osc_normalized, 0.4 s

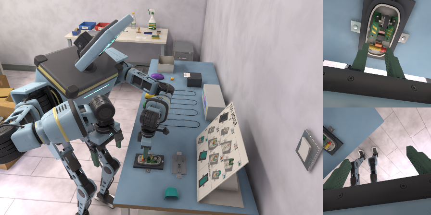R 464 -249 1052, 0 0 -100, 0 -100 0, 110. L 477 -19 881, -7 -4 -100, 48 -88 0, 33. Base. Camera 970 -716 1699, -43 72 -54, 85 53 3

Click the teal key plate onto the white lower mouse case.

[0.000, 0.000, 0.000, 0.000, 0.000, 0.000, -1.00, -0.003, 0.047, 0.177, 0.060, -0.082, -0.001, -0.38, 0.000, 0.000, 0.000]
